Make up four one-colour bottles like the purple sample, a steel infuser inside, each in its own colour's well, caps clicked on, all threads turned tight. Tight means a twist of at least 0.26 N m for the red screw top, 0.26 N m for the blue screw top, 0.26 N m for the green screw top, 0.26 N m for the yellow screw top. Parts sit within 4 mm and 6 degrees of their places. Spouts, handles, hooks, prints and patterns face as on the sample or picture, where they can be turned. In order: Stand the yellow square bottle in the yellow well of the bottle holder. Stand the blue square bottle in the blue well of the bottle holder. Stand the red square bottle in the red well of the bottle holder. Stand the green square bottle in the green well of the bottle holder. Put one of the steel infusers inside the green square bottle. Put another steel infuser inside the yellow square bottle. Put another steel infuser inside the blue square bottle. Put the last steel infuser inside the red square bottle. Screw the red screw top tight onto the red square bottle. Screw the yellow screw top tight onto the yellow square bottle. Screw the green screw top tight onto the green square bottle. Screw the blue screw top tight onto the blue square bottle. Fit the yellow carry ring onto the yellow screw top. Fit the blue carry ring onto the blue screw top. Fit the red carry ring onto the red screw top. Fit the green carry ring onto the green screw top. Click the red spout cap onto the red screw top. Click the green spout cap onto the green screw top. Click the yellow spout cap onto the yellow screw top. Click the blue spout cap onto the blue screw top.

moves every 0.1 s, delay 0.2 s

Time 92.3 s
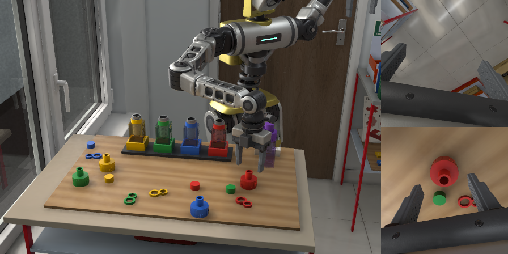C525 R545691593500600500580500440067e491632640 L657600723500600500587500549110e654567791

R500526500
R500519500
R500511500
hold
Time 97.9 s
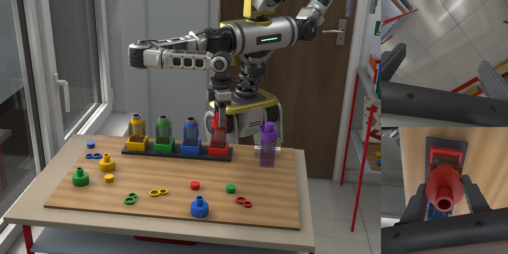C525 R523677644500600500522500402050e455624668 L657600723500600500587500549110e654567791

R500502499500560500500
R500502500499560500500
R500502500499560500500
R500502499500559500500
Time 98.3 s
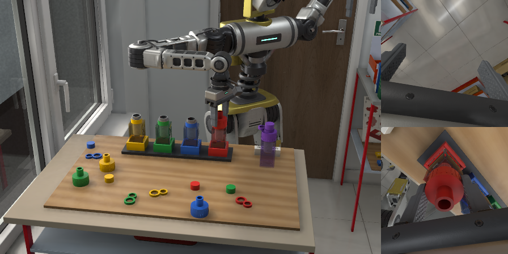C525 R523677644500600500430500429050e455624668 L657600723500600500587500549110e654567791

R500502499500559500500
R500502500499560500500
R500502500499560500500
R500502499500560500500
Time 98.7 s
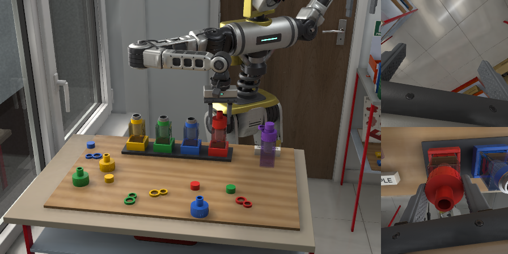C525 R523677644500600500400500508050e455624668 L657600723500600500587500549110e654567791

R500502499500560500500
R500502500500560500500
R500502500500560500500
R500502500500555500500
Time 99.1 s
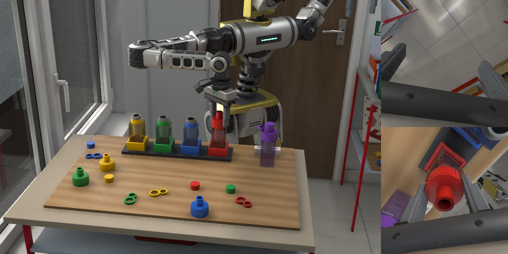C525 R523677644500600499443501582050e455624668 L657600723500600500587500549110e654567791

R500501500500535500500
hold
R500501500500503500500
hold
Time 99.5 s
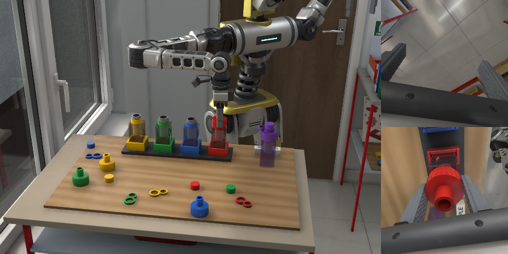C525 R523677644500600499503501600050e455624668 L657600723500600500587500549110e654567791

hold
R500501500500500500510
R500500500500496500500
R500500500500475500500
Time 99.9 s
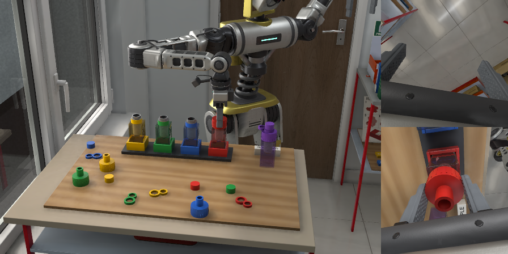C525 R523677644500600499504501600050e455624668 L657600723500600500587500549110e654567791

R500500500500453500500
R500500500500442501500
R500500500500440501500
R500500500500440500500
